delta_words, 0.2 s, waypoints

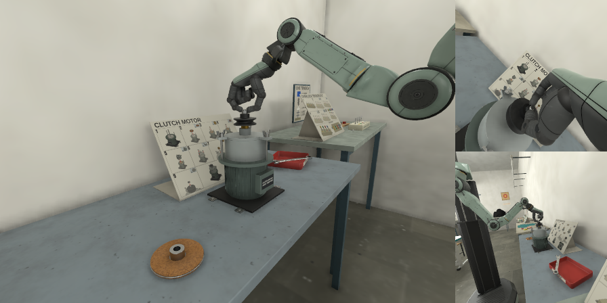R 52 49 718, -9 99 5, -88 -10 46, 5, tips 22 37 129, 24 68 130, 8 54 76, -13 51 67. Base. Camera 337, -1 24 97, 100 4 0

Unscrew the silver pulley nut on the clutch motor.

R left 2 down 1 away 1 ccw 19 close 5t501508496i501492496m500499501r500500499 B500500500
